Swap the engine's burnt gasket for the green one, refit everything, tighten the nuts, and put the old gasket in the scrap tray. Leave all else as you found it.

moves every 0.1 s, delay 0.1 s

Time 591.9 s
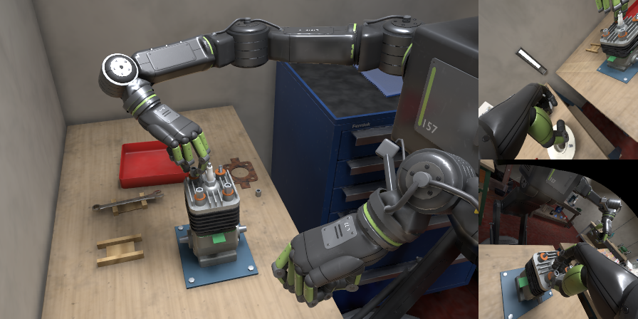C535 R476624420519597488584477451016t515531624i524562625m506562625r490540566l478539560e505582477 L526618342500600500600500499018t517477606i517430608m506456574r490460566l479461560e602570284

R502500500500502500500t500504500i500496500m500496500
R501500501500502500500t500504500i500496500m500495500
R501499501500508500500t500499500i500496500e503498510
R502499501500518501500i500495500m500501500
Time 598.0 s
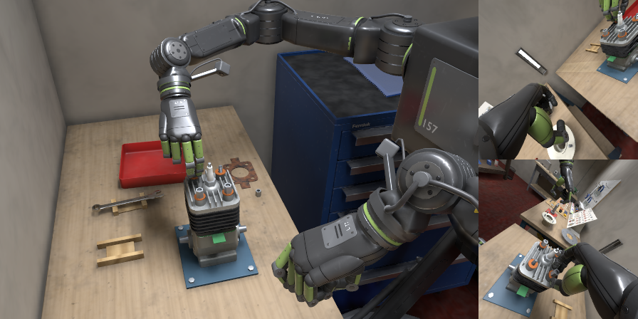C535 R476624420506598483530482406016t515531625i524562625m507562625r490540566l478539560e515580504 L526618342500600500600500499018t517477606i517430608m506456574r490460566l479461560e602570285

R501499498498459499500e477501445
R501498498500472499500
R501497500501486500500
hold
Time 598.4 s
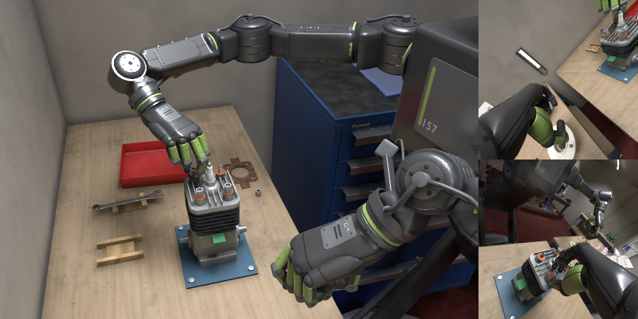C535 R476624419518597484578476441016t515531625i524562625m507562625r490540566l478539560e506582482 L525618342500600500600500499018t517477606i517430608m506456574r490460566l479461560e602570284

hold
hold
hold
hold
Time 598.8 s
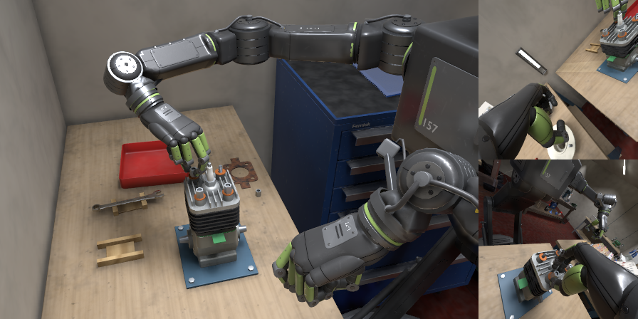C535 R476624420518597486580477444016t515531625i524562625m507562625r490540566l478539560e506582481 L526617342500600500600500499018t517477606i517430608m506456574r490460566l479461560e602570284

R501500499
R501500499
hold
hold
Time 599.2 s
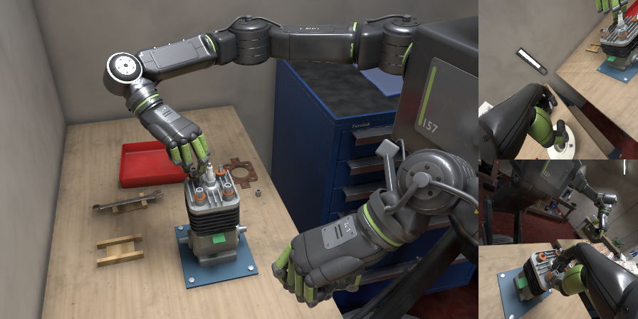C535 R476624419518597486580477444016t515531625i524562625m507562625r490540566l478539560e506582480 L526618342500600500600500499018t517477606i517430608m506456574r490460566l479461560e602570284

R502499500t500506499i500495500m500496500
R502499500500501500500
Rt500506500i500495500m500495500
R502499501500503500500t500499500i500495500m500495500
R502499501500512500500t500499500i499500500m500495500
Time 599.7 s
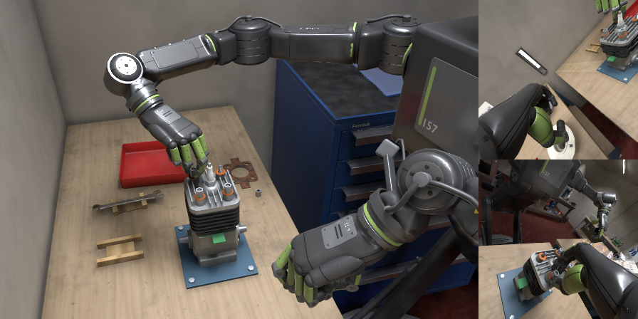C535 R476624419518597486579477443009t515534625i524559626m507558625r490540566l478539560e506582481 L526618342500600500600500499018t517477606i517430608m506456574r490460566l479461560e602570284

R502499501501524501500m500495500e510498532
R503500501502538502500t501508498i499497499m500499499r500500499
R503499502503547502500t502514496i499493498m499498498r500500497l501500498
R503499502504548502500t503519494i499491497m499496497e527490548
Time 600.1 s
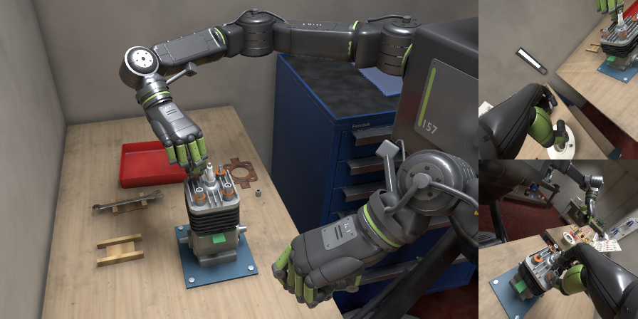C535 R476624419511598483555480419008t514533625i523558626m507554626r490540566l478539560e510582495 L526618342500600500600500499018t517477606i517430608m506456574r490460566l479461560e602570284

R504499500505545501500t503516495r500500497l501501497
R504498499504541501500t504514496m500494497r500500497l501500497e519484524
R503498498504536500500
R503498498504533499500r500500497l500500498
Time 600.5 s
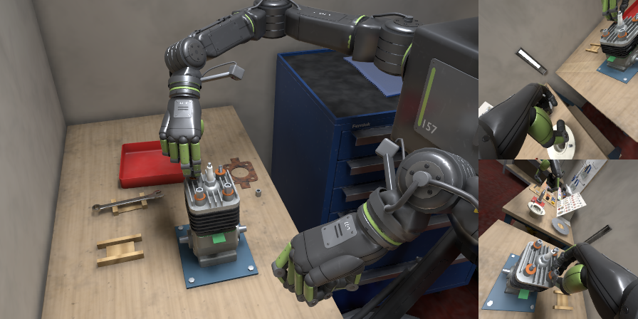C535 R476624420499599486491486401004t513536624i524557625m506555625r490540562l479539557e521576511 L526618342500600500600500499018t517477606i517430608m506456574r490460566l479461560e602570284

R503499498504533499500
R503499498504533498500t506514495r500501497l500500498
R502498498504533498500e494486491
R502498498504534498500i498492497r500501497l500501498
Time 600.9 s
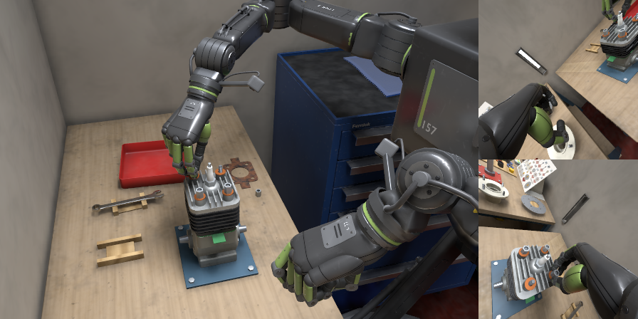C535 R476624420497600493445493417004t513536624i524556625m506555625r490540559l479539554e522572513 L525618342500600500600500499018t517477606i517430608m506456574r490460566l479461560e602570285

R502498497503539497500
R501498498503545496500
R501498498502549496500r499501499l500501499e479487465
R501498498501552497500
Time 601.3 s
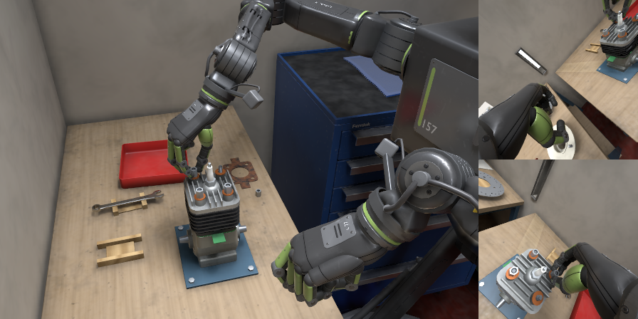C535 R476625420501600498408501461005t514536624i524557625m506555624r490541557l478540552e517567505 L526618342500600500600500499018t517477606i517430608m506456574r490460566l479461560e602570285

R501498498501553498500
R501498498501553499500e481494453
R501498498501554500500
R501498498502554501500e488492452
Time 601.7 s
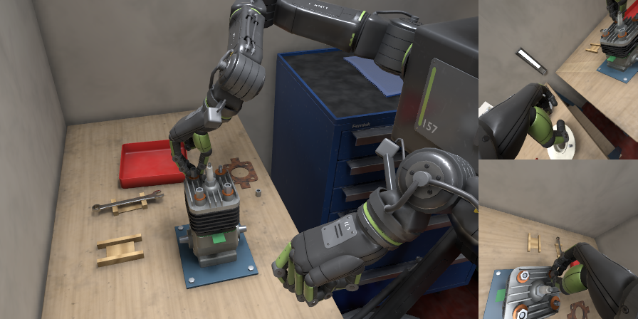C535 R477625420505600496407506538005t514536624i524556625m506555624r490542556l478541552e509564488 L526617342500600500600500499018t517477606i517430608m506456574r490460566l479461560e602570285

R501499498503553501500e494479449
R501498498504553502500e500471447
R500498498505546502500e502482456
R500498499504535502500e501494468
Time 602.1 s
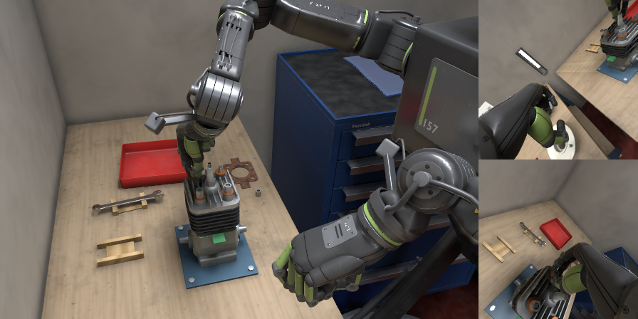C535 R477625419501600497463503593004t514536624i524557625m506554624r490542556l478541552e507556467 L526618342500600500600500499018t517477606i517430608m506456574r490460566l479461560e602570285

R500497500502521501500
R499498500501508500500
hold
hold
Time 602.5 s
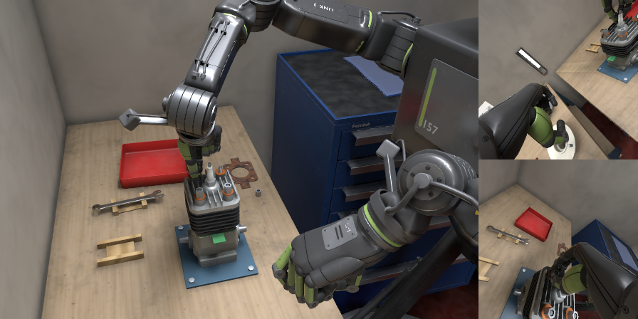C535 R477625419500600501497499600004t514536624i524557625m506555624r490542556l478541552e507555459 L526618342500600500600500499018t517477606i517430608m506456574r490460566l479461560e602570285

Rt505513496m500496498r500501499
R499498500500499501500t502506499i499496499m500498500r500501500
R499498500500498501500t500499500i500501500m500501500r500499500
R499498500499497500500t500497500i500503500m500502500r500499500
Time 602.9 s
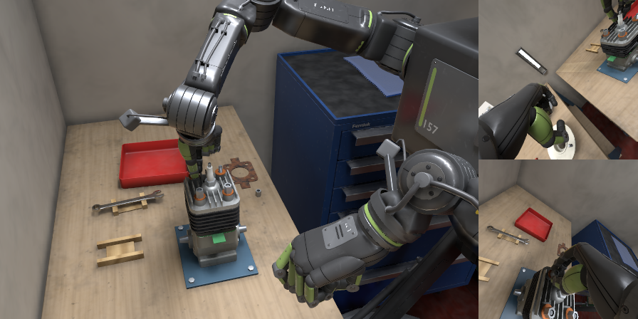C535 R477625419499600501496499600006t514536624i524557626m507555625r490543556l478541552e507555459 L526618342500600500600500499018t517477606i517430608m506456574r490460566l479461560e602570285

R499498501498488500500t500496500i500504500m500504500
R500498501498477500500t500496500i500504500m500504500e503491513
R500498501497463499500t500498500
R500499502496453498500i500501500m500501499
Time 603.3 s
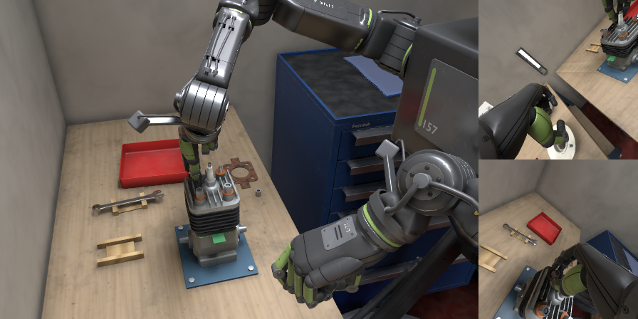C535 R477625419500600498470501596014t514531624i524562626m506560625r490541556l478541552e507553462 L526618342500600500600500499018t517477606i517430608m506456574r490460566l479461560e602570285

R501499502497449498500e507493538
R500498501498448499500
R500499501499448499500m500501501r500499502l500500502
R501500501500448500500t501500500m500502501r500499504l500499504e512506543
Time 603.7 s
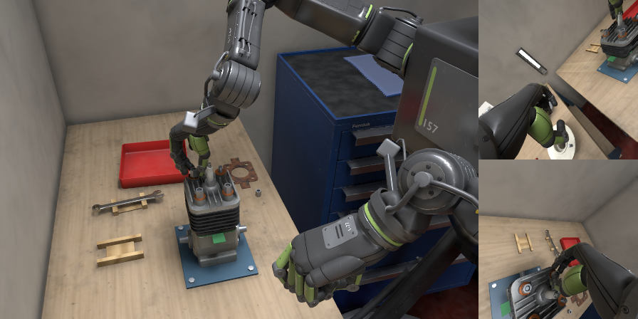C535 R476625419504600496417505555015t514531624i524562626m506560624r490541556l478541552e510550479 L526617342500600500600500499018t517477606i517430608m506456574r490460566l479461560e602570284

R501499500500448502500m500502501l500499503
R502498500500449503500r500500506l501498504e515520545
R502499501499451504500m500501500l501499503
R502500502498454504500r500500504l501499504
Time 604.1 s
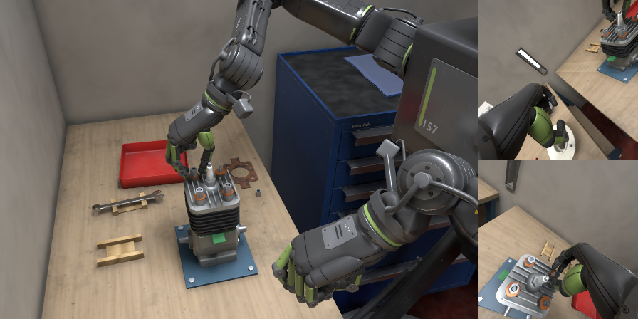C535 R477624419502600500405502470016t515531624i524562626m506562625r490540562l478539556e516555498 L526618342500600500600500499018t517477606i517430608m506456574r490460566l479461560e602570284

R501500502497459504500r500500502l501500502
R500500501497465503500r500500502l500500502
R500499501497469502500l500500501
R501499501496470502500
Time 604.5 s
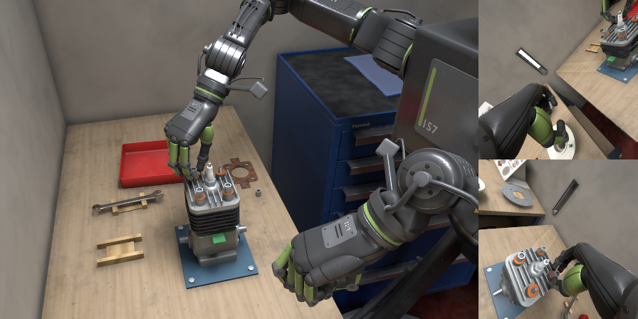C535 R476624419497600495438494422016t515531624i524562626m507562625r490540565l478539559e522562510 L526617342500600500600500499018t517477606i517430608m506456574r490460566l479461560e602570285

R500499501496470502500e500523506
R500499501496470502500e496528501
R501500502496469502500e495526498
R500499501496464501500e488529489
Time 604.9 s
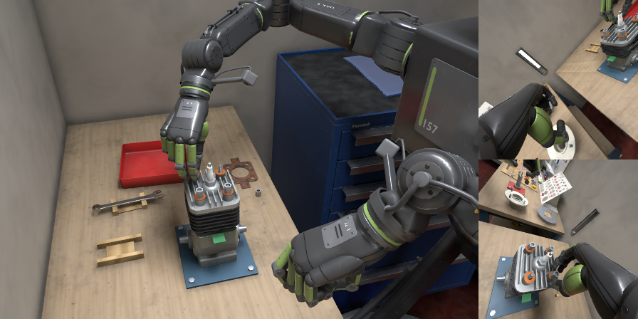C535 R476624420497599488478488403016t515531624i524562626m507562625r490540566l478539560e522571512 L526618342500600500600500499018t517477606i517430608m506456574r490460566l479461560e602570285

R500499501495458500500
R500499500494453499500
R499498498495449499500
R500498498497453499500
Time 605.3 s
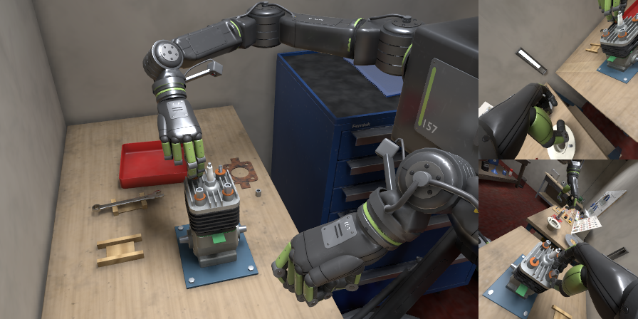C535 R476624420507598482540480411016t515531624i524562626m507562625r490540566l478539560e515581503 L526618342500600500600500499018t517477606i517430608m506456574r490460566l479461560e602570285

R501498498498464499500
R502498499500477499500
R502499500501490500500
hold
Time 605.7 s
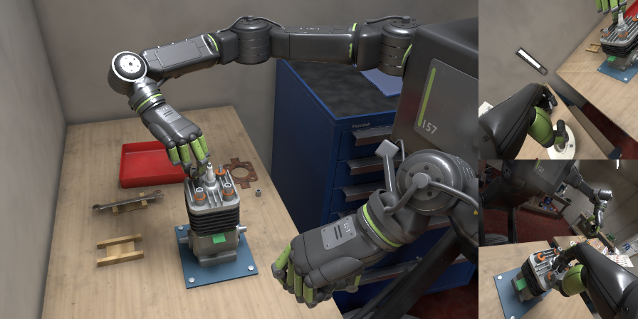C535 R476624419517597484575477438016t515531624i524562626m507562625r490540566l478539560e507583484 L525618342500600500600500499018t517477606i517430608m506456574r490460566l479461560e602570285

hold
hold
Rt500505500i500494500m500495500
R501499500500501500500
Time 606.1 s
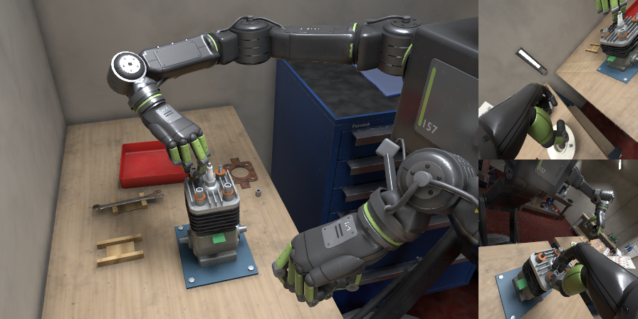C535 R476625419517597485576477439016t515531624i524562626m507562625r490540566l478539560e506583483 L526617342500600500600500499018t517477606i517430608m506456574r490460566l479461560e602570284

R501499501500502500500t500505500i500494500m500495500
R502499501500504500500t500499500i500493500m500495500
R502499500500512501500i500498499m500497500e505497516
R502499501501522501500t501508498i499496498m500498499l501500499
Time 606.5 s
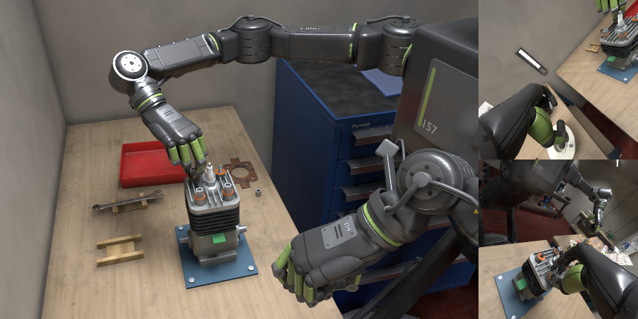C535 R476624419516597484572477435009t515532625i524556627m507557626r490540566l478539560e507583484 L526618342500600500600500499018t517477606i517430608m506456574r490460566l479461560e602570284

R502499502503536502500t502517495i498495497m499497497r500500497l501500497
R503499501503546502500t502521493i498493497m499494496
R503498500503546502500t502515495r500500497e526490544
R503498499504543501500t503511497m500496499r500500497l501501497
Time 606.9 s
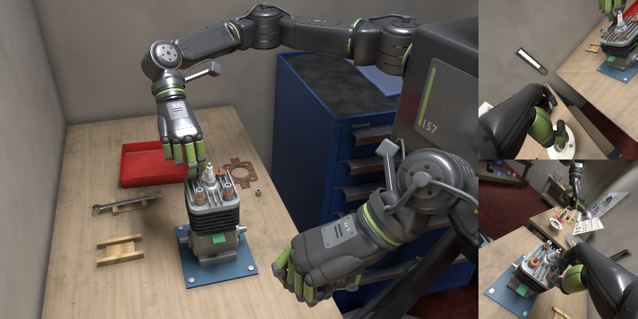C535 R476625420504598483526482405004t513537624i524556625m506556624r490540563l479539557e515582502 L526618342500600500600500499018t517477606i517430608m506456574r490460566l479461560e602570284

R502498498505540500500t503512496m500495498e517484521
R501498498504536499500t503514495i498492497m500494497r500500497
R501498498504533499500t503517494m500493497r500501497l500500498
R501498498504533499500t503515495m500495498l500500498
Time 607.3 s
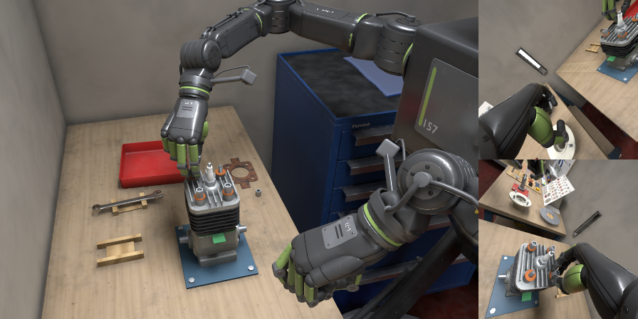C535 R476624420497599489476488404004t513536624i524555625m506556624r490540561l479540555e522575513 L526618342500600500600500499018t517477606i517430608m506456574r490460566l479461560e602570285

R501498498503534498500t504516494r500501497l500500498e497485494
R501498498503534497500t504517494m500494497l500501498
R500498498504537497500r500501498
R500498498503542496500
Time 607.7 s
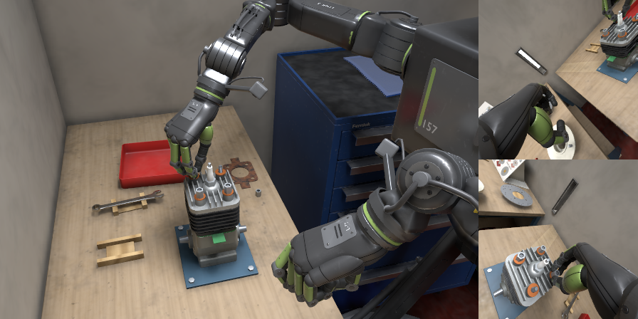C535 R477625420498600496428496431004t513537624i524555625m506556625r490541557l479540552e522570512 L526618342500600500600500499018t517477606i517430608m506456574r490460566l479461560e602570285

R500498499502546496500e481490470
R499498499502549496500r499501499l500501499
R499498500501552496500
R500498500500553497500e480493455
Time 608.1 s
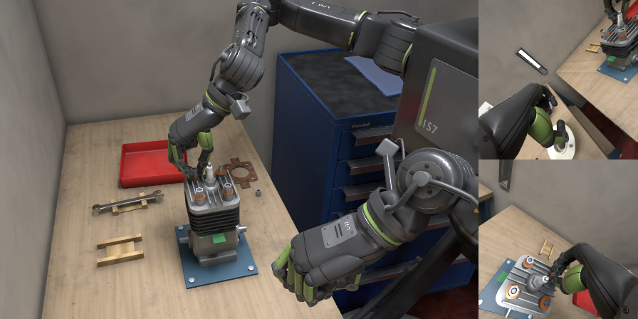C535 R477625419503600498400503494004t513536624i524554625m506556624r490542556l478541551e514566500 L526617342500600500600500499018t517477606i517430608m506456574r490460566l479461560e602570285

R500498500501553499500
R501498500501552500500e486495455
R501499500501552500500e491487455
R502499500503552501500t507518493i498495498e496475451
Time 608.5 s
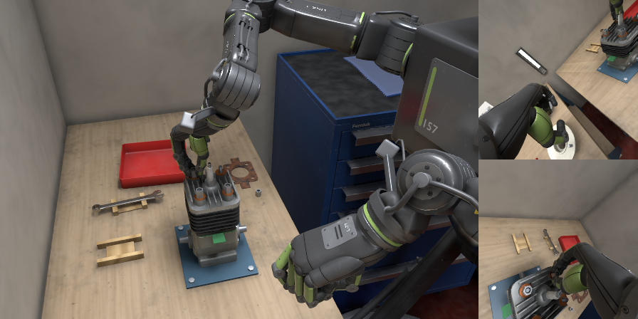C535 R477625419502600495426505567004t511536624i524553625m507557625r490543556l478542550e507564482 L526618342500600500600500499018t517477606i517430608m506456574r490460566l479461560e602570285

R502498501504550501500e500474451
R502498501504541501500t510517494m499491496e501487463
R502498501503529500500e500497474
R501498500501515500500t512516495i499493498
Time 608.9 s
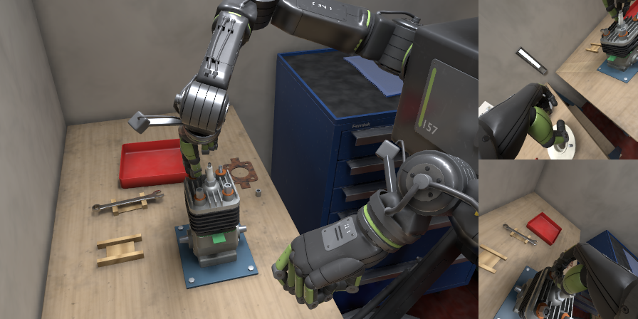C535 R477625419499600499478500598003t508538623i523554625m507557625r490543556l478542550e507555463 L526618342500600500600500499018t517477606i517430608m506456574r490460566l479461560e602570285

hold
R501498501
R500498501t513515494i497491496
Rt509511497i498494498m500497499
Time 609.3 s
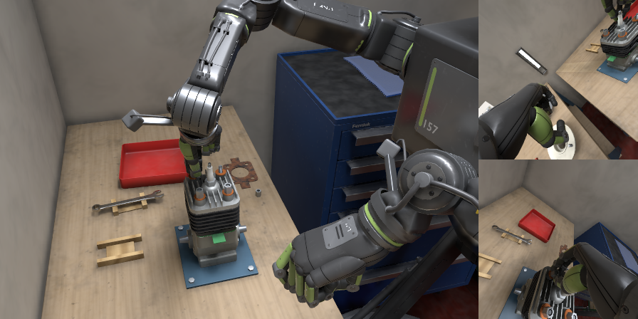C535 R477625419499600501491499600001t509539623i525555626m506554624r490543556l478542550e507555460 L526618342500600500600500499018t517477606i517430608m506456574r490460566l479461560e602570284

Rt503503499i499498499m500499500
R500498501500501500500t500499500i500501500m500502500
R500498501500500500500t500497500i500503500m500504500
Rt501495500i500506500m500506500
R500498501t504485501i500516500m500516501r500497503l500499501
